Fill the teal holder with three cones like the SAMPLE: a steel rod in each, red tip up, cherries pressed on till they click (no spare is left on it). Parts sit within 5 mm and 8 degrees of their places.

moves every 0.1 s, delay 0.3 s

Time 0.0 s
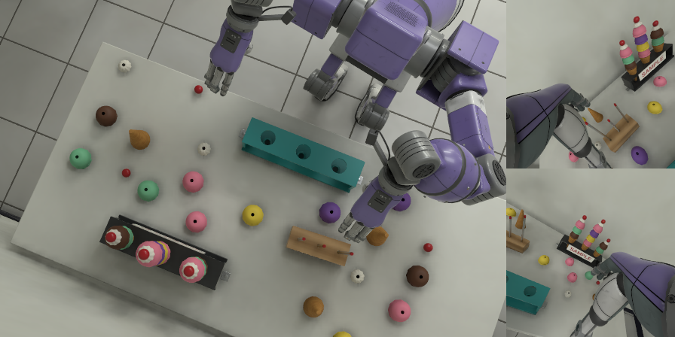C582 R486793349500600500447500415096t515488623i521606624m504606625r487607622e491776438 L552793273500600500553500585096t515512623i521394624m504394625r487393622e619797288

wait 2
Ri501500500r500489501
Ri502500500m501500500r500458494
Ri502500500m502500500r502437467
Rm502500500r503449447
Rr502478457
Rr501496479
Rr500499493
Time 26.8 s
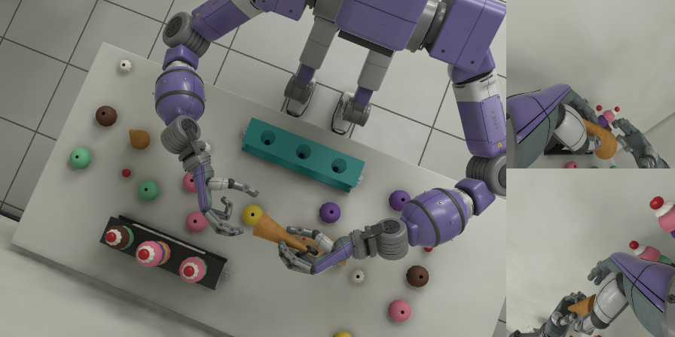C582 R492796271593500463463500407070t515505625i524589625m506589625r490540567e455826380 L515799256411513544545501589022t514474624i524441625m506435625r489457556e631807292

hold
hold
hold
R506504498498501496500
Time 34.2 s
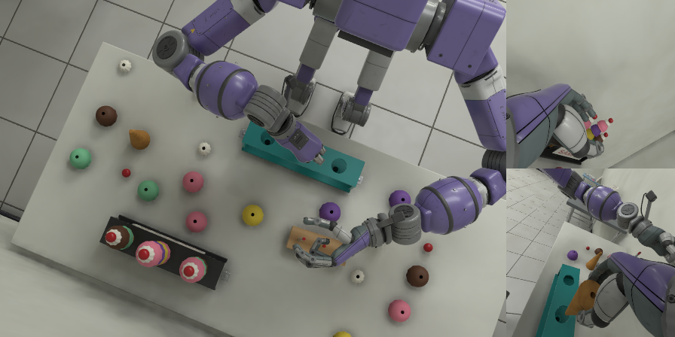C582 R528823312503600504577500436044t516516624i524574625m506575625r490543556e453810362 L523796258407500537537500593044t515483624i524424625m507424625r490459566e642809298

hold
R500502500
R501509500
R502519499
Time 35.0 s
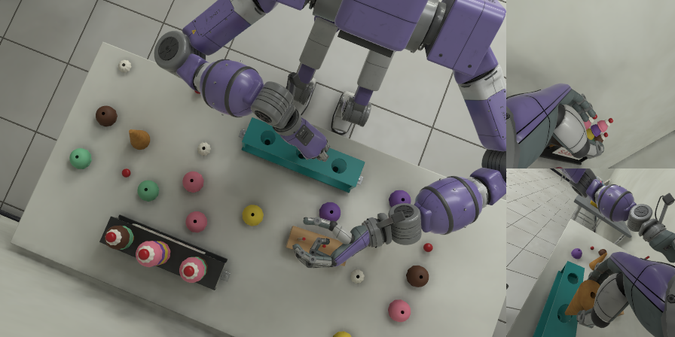C582 R529829313500600500580500440044t516516624i524574625m506575625r490543556e453812363 L523796258407500537537500593044t515483624i524424625m507424625r490459566e642809298

R500522500
R500516500
R500513500
R500512500
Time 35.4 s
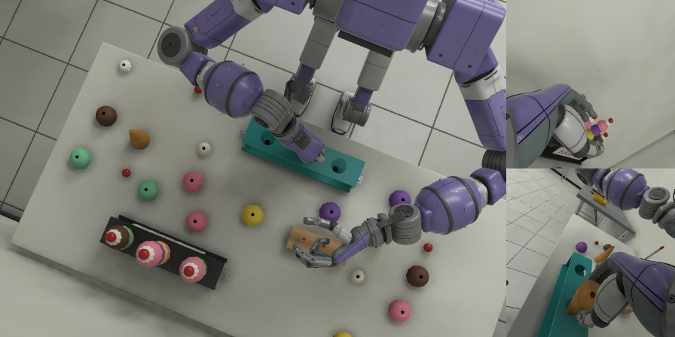C582 R529843313501600500580499440044t516516624i524574625m506575625r490543556e454819369 L523796258407500537537500593044t515483624i524424625m507424625r490459566e642809298

hold
R500502500
hold
hold
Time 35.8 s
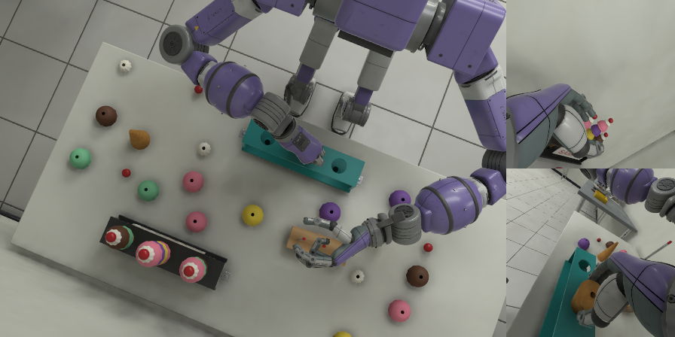C582 R529848313501600500580499440044t516516624i524574625m506575625r490543556e454821372 L523796258407500537537500593044t515483624i524424625m507424625r490459566e642809298

Rt500506500i500497500m500496499
Rt500499500i500499500m500499500
Ri500501500m500501500
Rt500499500i500502500m500502500
Rt500499500i500503500m500503500
Rt500498500i500503500m500503500
Rt500493500i500509500m500509500r500499504
Rt500495500i500509500r500499505
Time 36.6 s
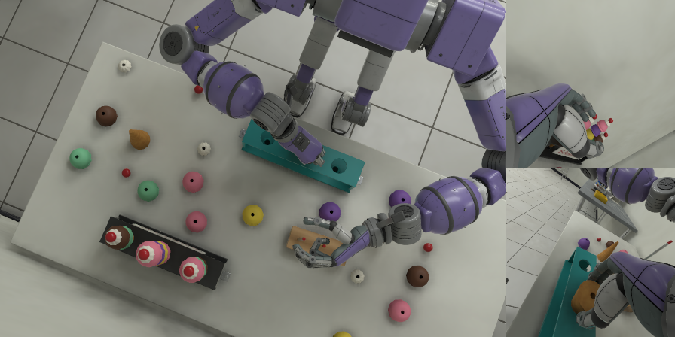C582 R529848313501600500580499440047t515514624i524575625m506576626r490543556e454822372 L523796258407500537537500593044t515483624i524424625m507424625r490459566e642809298

Rr500499505
Rr500499505
Rr500499505
Rr500499504
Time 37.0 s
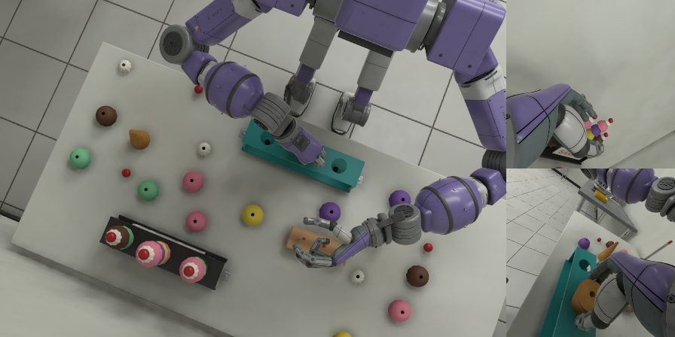C582 R529848313501600500580499440060t515509624i524583625m506584626r490542559e455822372 L523796258407500537537500593044t515483624i524424625m507424625r490459566e642809298

R499492500
R496477500500501500500
R485470500500505500500t500506500i500495500m500495500
R468472499500511500500
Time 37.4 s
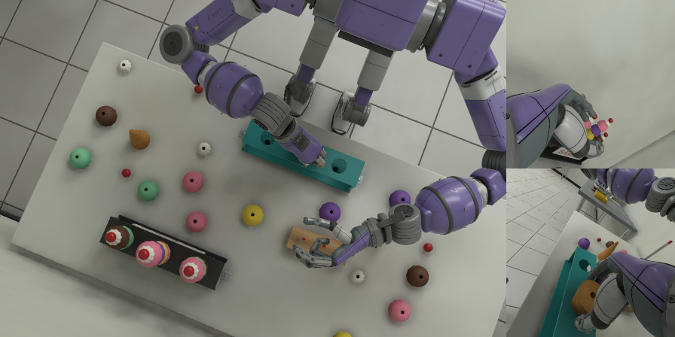C582 R529848313501600500580499440063t515508624i524586625m506586626r490541565e455822372 L523796258407500537537500593044t515483624i524424625m507424625r490459566e642809298

R455480499501515500500i500495500m500495500
R449485499501516500500t500501500i500499500m500499500
R446489499500517501500t500506500i500497500m500497499r500500499
R446491499500517501500t499500500i500499500m500499500r500500501
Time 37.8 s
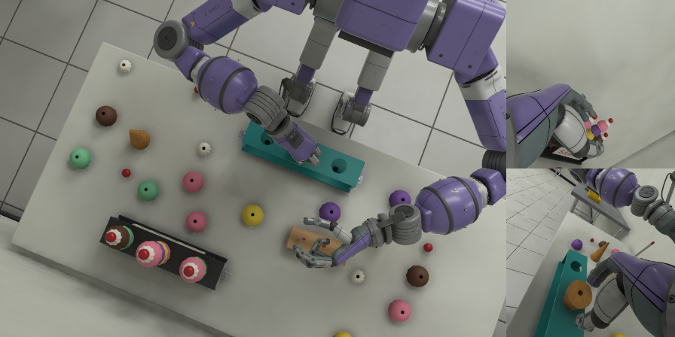C582 R523838313501600499575499434055t515512624i524582625m506582626r490540566e451816374 L523796258407500537537500593044t515483624i524424625m507424625r490459566e642809298

R447492499500517500500t500504500i500497500m500497500r500499500
R446492498500518500500t500499500i500499500m500499500r500500501
R445493498501518501500e492475529
R445494499501518501500
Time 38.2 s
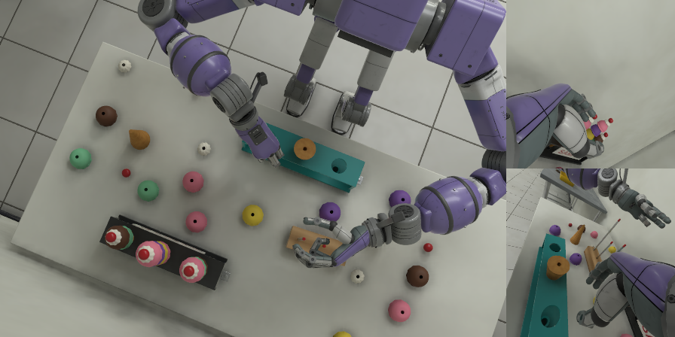C582 R501833313500600500557499418048t515516624i524579625m506579625r490540565e443807389 L523796258407500537537500593044t515483624i524424625m507424625r490459566e642809298

R446495499500517500500
R446495499500517500500
R445496499500517501500
R445497498500517501500
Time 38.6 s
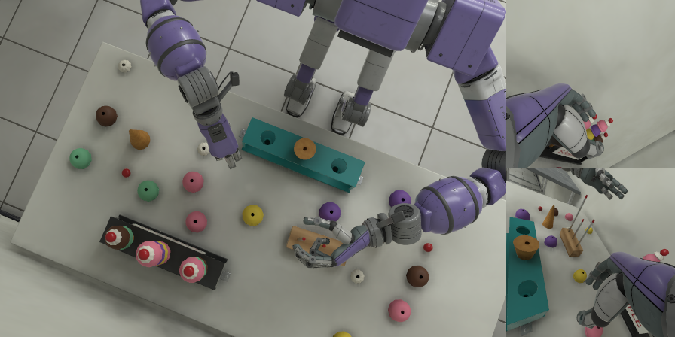C582 R478830313500600500534500406048t515515624i524578625m506578625r490540566e440797401 L523796258407500537537500593044t515483624i524424625m507424625r490459566e642809298

R449498499500516501500
R459498499500513501500
R473499499500509501500
hold
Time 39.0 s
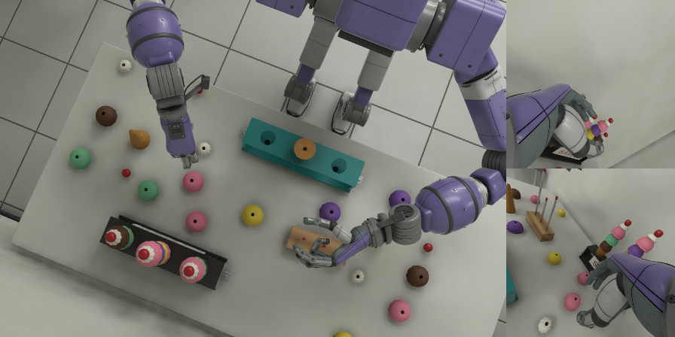C582 R455828312500600500510500400048t515515624i524578625m506578625r490540566e439791409 L523796258407500537537500593044t515483624i524424625m507424625r490459566e642809298

R498500500
hold
R500500500500500500500
B498498500
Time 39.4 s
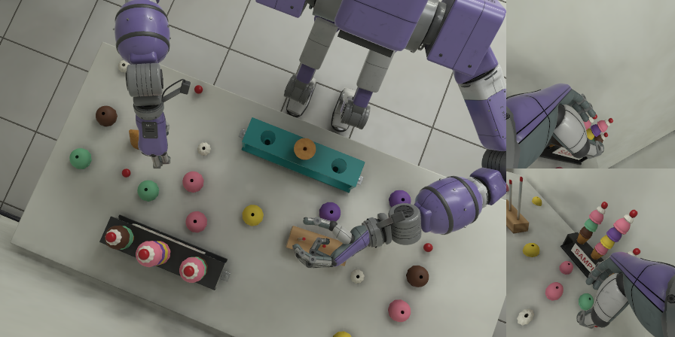C582 R443828312500600500496500400048t515515624i524578625m506578625r490540566e439790410 L523796258407500537537500593044t515483624i524424625m507424625r490459566e642809298

B492492500
B485483500
B478475501
B475470501
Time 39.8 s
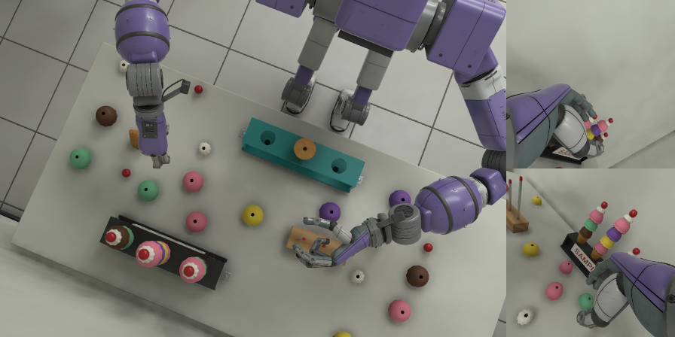C582 R442828313500600501496501400048t515515624i524578625m506578625r490540566e439790410 L523796258407500537537500593044t515483624i524424625m507424625r490459566e641809298

B475471501
B479476500
B485483500
hold
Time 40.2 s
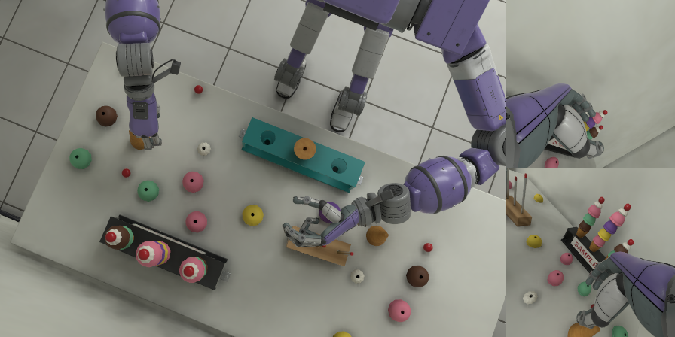C582 R436827325500600500496500400048t515515624i524578625m506578625r490540566e434790420 L517796271407500537537500593044t515483624i524424625m507424625r490459566e636809309

hold
hold
hold
hold
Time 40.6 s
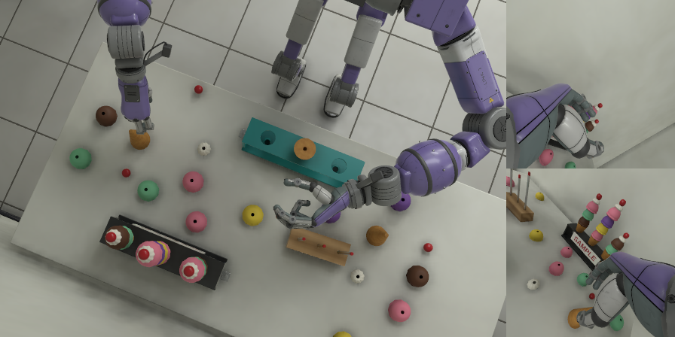C582 R432827332500600500497500400048t515515624i524578625m506578625r490540566e429790430 L513795278407500537537500593044t515483624i524424625m507424625r490459566e631809318

hold
hold
hold
hold
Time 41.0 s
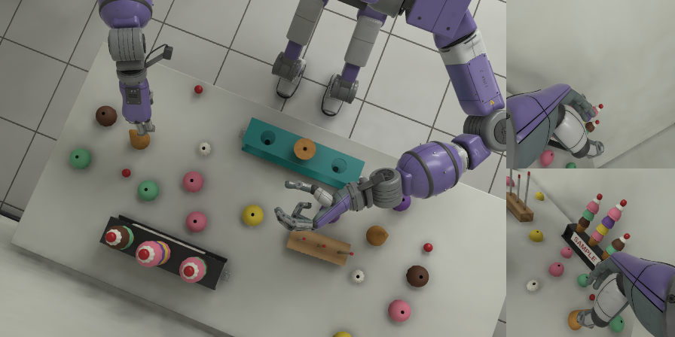C582 R433828332500600500497500400048t515515624i524578625m506578625r490540566e430790429 L514796277407500537537500593044t515483624i524424625m507424625r490459566e632809318

R490508497500501500500 L494500503t500502500i500497500m500498500
R480516493500503500500 L488500505t500508500i500492500m500492500
R472524490500505500500 L485500506t500512500i500487500m500487500
R469526489500505500500 L487500505
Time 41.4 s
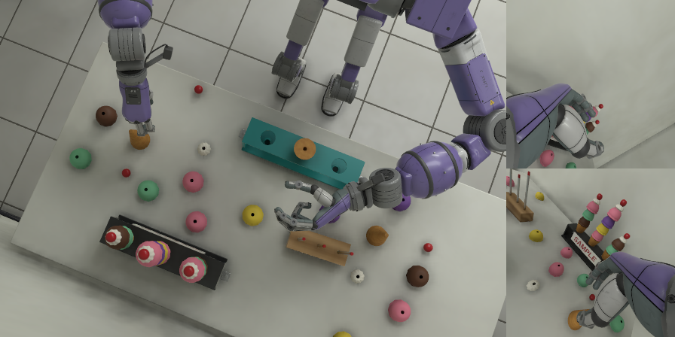C582 R433828331500600500496500400048t515515624i524578625m506578625r490540566e429790429 L513796277407500537537500593044t515483624i524424625m507424625r490459566e632809318

R472524490500504500500 L493500503t500506500
R479518493499503500500
R488510496499502501500
R496503499500501501500
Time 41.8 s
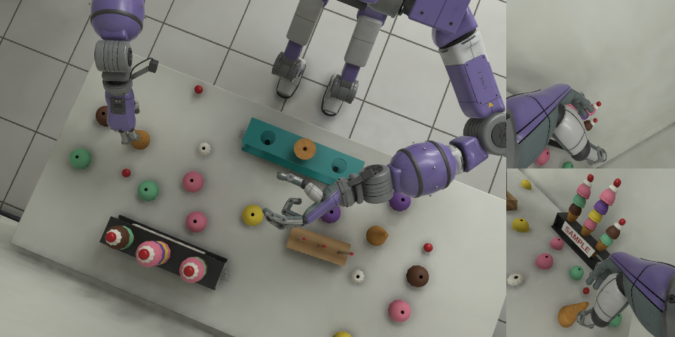C582 R421837327501600501490501400048t515515624i524578625m506578625r490540566e430795425 L508796280407500537537500593068t515494624i524411625m507411625r490459566e630804315

hold
R500500500
R500502500
R500511500
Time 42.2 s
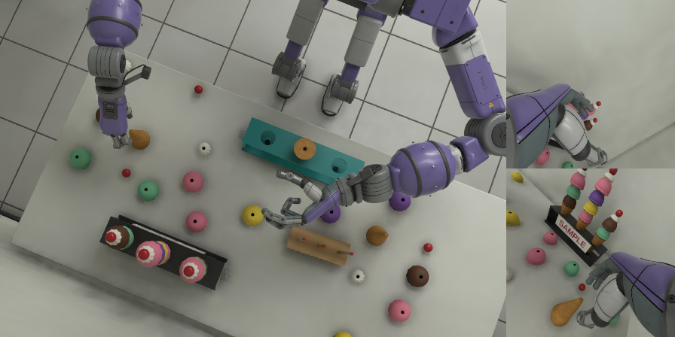C582 R417841326500600500488500401048t515515624i524578625m506578625r490540566e430798423 L508796280407500537537500593070t515496625i524411625m507410625r490459566e630803314

R501522499
R501529499
R501530499
R500525500
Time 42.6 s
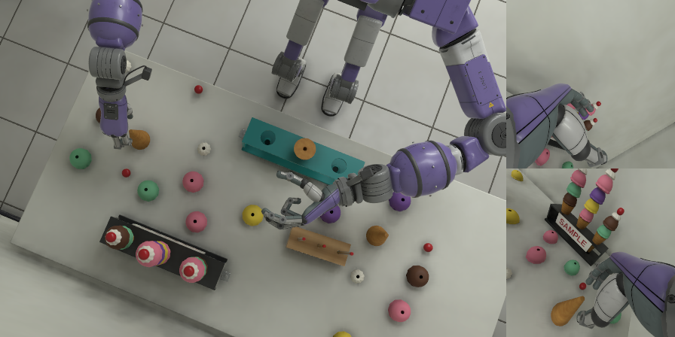C582 R417844326500600500488500401048t515515624i524578625m506578625r490540566e430798423 L508796280407500537537500593070t515496625i524411625m507410625r490459566e630803314

R500520500
R500518500
R500517500
R500511500
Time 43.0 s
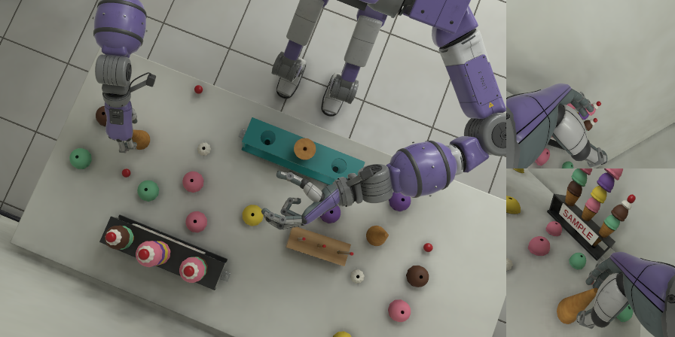C582 R417855326500600500488500401048t515515624i524578625m506578625r490540566e431802423 L508796280407500537537500593070t515496625i524411625m507410625r490459566e630803314

hold
hold
Rt500503500i500497500m500498500
Rt500505500i500495500m500495500
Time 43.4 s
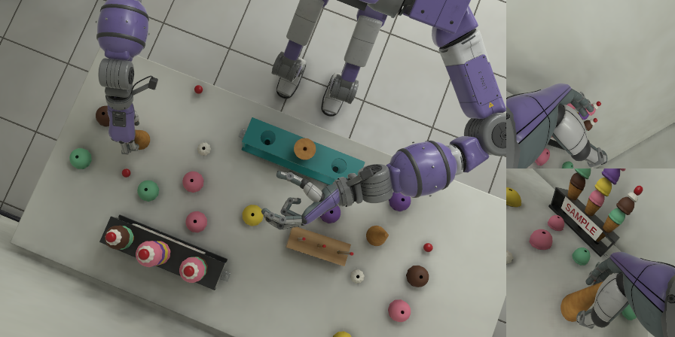C582 R417861326500600500488500401048t515515624i524578625m506578625r490540566e432805422 L508796280407500537537500593070t515496625i524411625m507410625r490459566e630803314

Ri500495500
Rt500504500i500495500m500495500
Rt500504500i500495500m500495500
Rt500504500i500495500m500495500
Rt500504500i500495500m500495500
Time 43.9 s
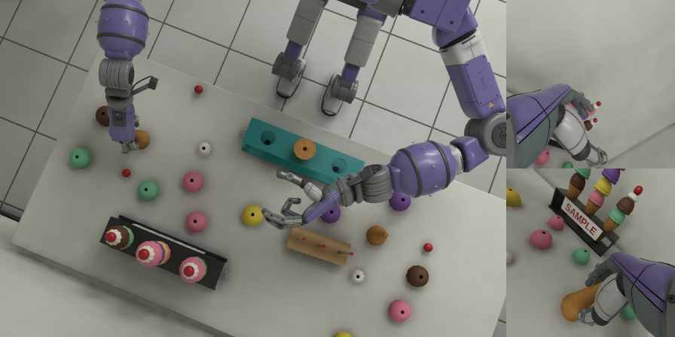C582 R417861326500600500488500401039t515519624i524573625m506574625r490540566e432805422 L508796280407500537537500593070t515496625i524411625m507410625r490459566e630803314

Rt500504500i500495500m500495500
Rt500504500i500495500m500495500
Rt500501500i500499500m500495500
Rt500502500i499498500m500499500
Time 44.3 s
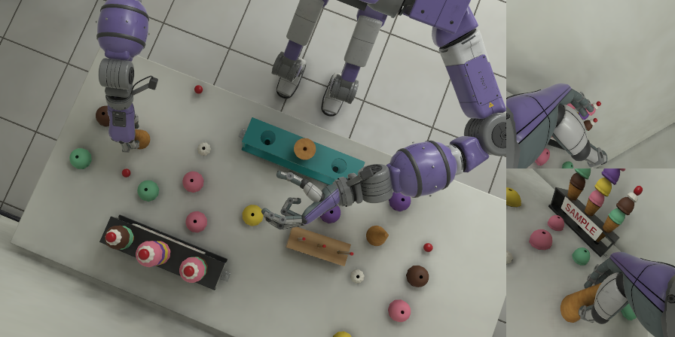C582 R417861326500600500488500401029t515524624i524567625m506567625r490540566e432805422 L508796280407500537537500593070t515496625i524411625m507410625r490459566e630803314

Rt500508498i499496499m500498499r500500499
Rt501514497i499494498m500496498r500500497
Rt501516496i499493498m500494498
R500498500i499493498m500494497r500500497
R501485500t501515496i499492498m500493497r500500497
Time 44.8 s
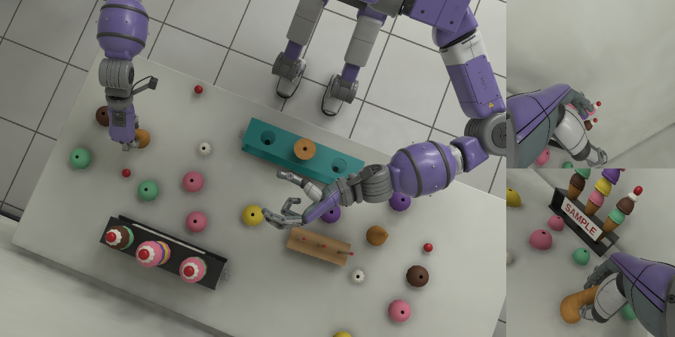C582 R417861326500600500488500401026t515524625i524565626m506565626r490540566e432805422 L508796280407500537537500593070t515496625i524411625m507410625r490459566e630803314

R502470499499501499500
R508462495499501494500r500500497
R514461491499502489500
R521467487498502484500r500501497
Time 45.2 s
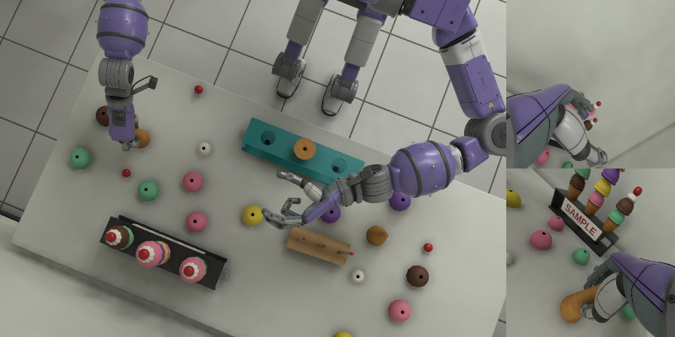C582 R417859326500600500488500401024t515526624i524565625m506565625r490540562e432804423 L508796280407500537537500593070t515496625i524411625m507410625r490459566e630803314

R524475486498503482500e499498489
R526478486497503481500e500501489
R526479486497503481500r500501498
R526479486497503481500
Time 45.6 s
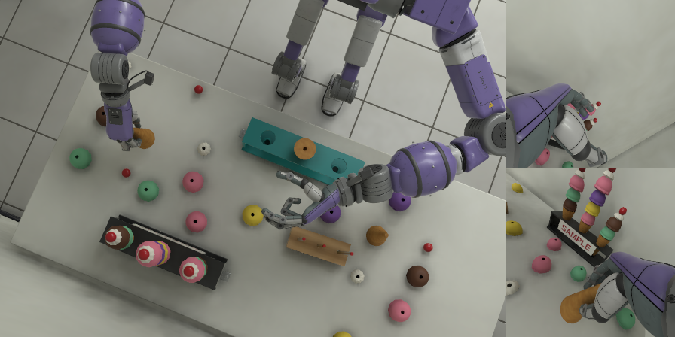C582 R423844322514599498485500401024t515526624i524565625m507565625r490541559e431802420 L508796280407500537537500593070t515496625i524411625m507410625r490459566e630803314

R525479486497503481500
R526479485496503481500
R527479486496503481500
R526479486496504482500
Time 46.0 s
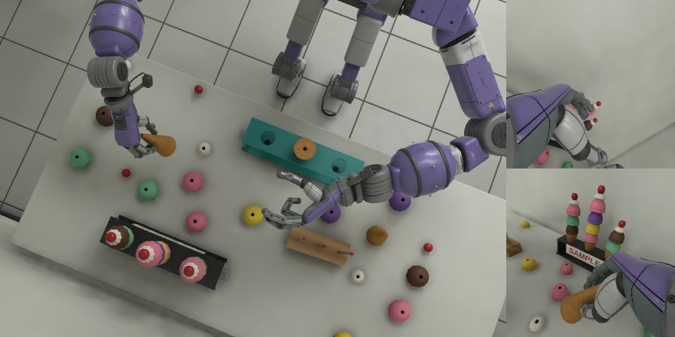C582 R435834316539592493481500402024t515526624i524565625m507565625r490542556e431803416 L508796280407500537537500593070t515496625i524411625m507410625r490459566e630803314

R527480486495504481500
R527480486495503481500
R527480486495503481500
R527479486495503481500
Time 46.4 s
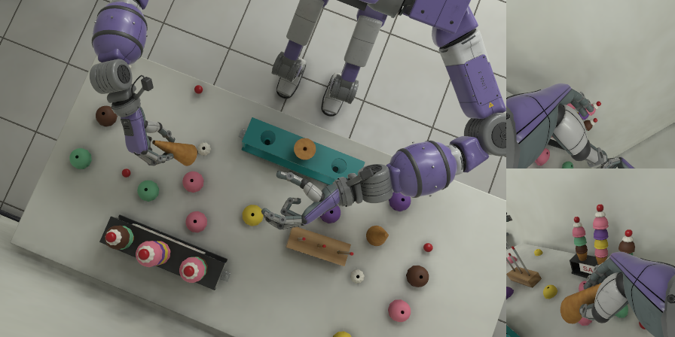C582 R447825310562577485476500403024t515526624i524565625m506565625r490542556e432806412 L508796280407500537537500593070t515496625i524411625m507410625r490459566e630803314

R528480486495503481500t503515496r500501500e504509494
R528481486495503482500
R528481486494503482500
R528480486494504481500
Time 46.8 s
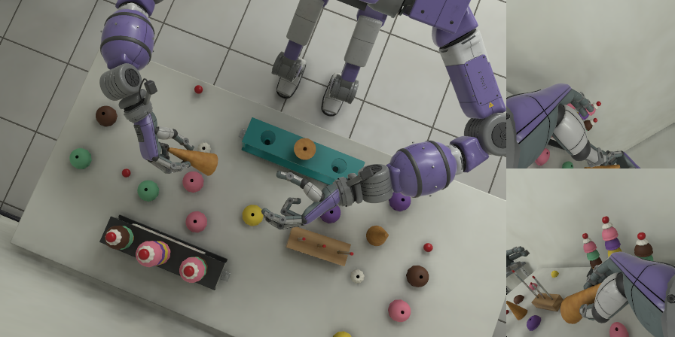C582 R458816303579557477472500404024t515526624i524565625m506565625r490542556e434810409 L508796280407500537537500593070t515496625i524411625m507410625r490459566e630803314

R528480486494504481500
R528481486493503482500
R527482486493503482500
R524484487494503485500
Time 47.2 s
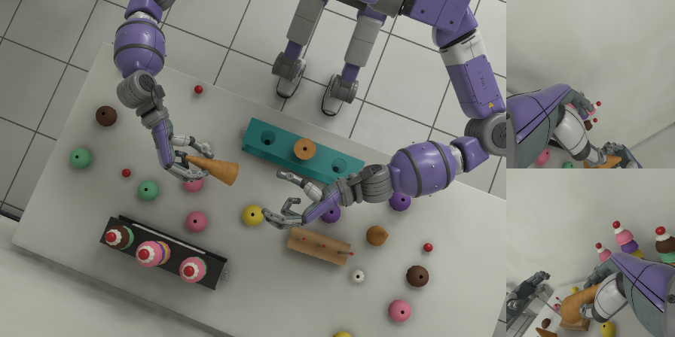C582 R470806297590532470468500405024t516526624i524565626m506565625r490543556e437815406 L508796280407500537537500593070t515496625i524411625m507410625r490459566e630802314

R519487490496502488500
R511492495497501493500
hold
hold
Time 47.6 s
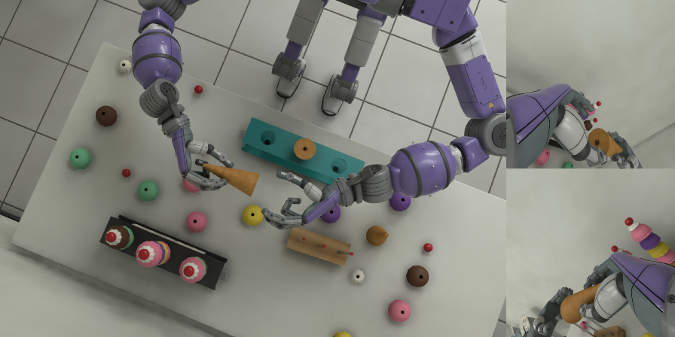C582 R481798291593507464464500407024t516526624i524565626m506565625r490543556e441821401 L508796280407500537537500593070t515496625i524411625m507410625r490459566e630802314

hold
Rt501514497 L492500504e498481492
L486500507501500502500e492464487
Rt501513497 L485499507e489464487
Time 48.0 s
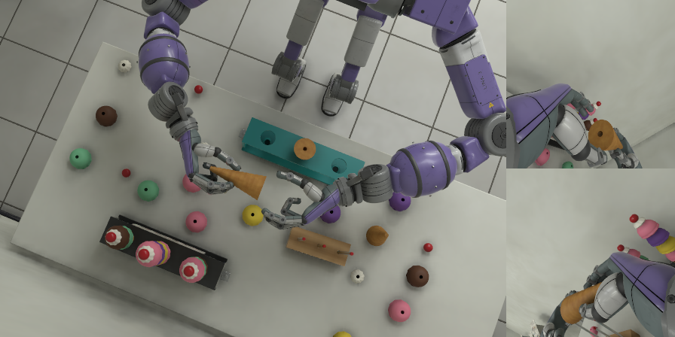C582 R484796289593500463463500407024t516526624i524565626m506565625r490543556e443823400 L508796280407500537537500593070t515496625i524411625m507410625r490459566e630802314

Ri499493498 L486500507501500501500e489478491
Rt501513497m499494498 L487500505
L489500504
L493500503
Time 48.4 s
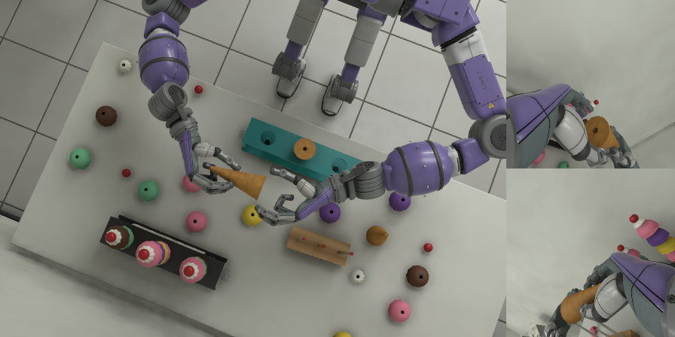C582 R484796289593500463463500407024t515526624i524565626m506565625r490543556e443823400 L503796282407498537537500593070t515496625i524411625m507410625r490459566e627792310

L497500501
hold
Lt500498500i500504500m500503500
Lt500495500i500506500m500505500
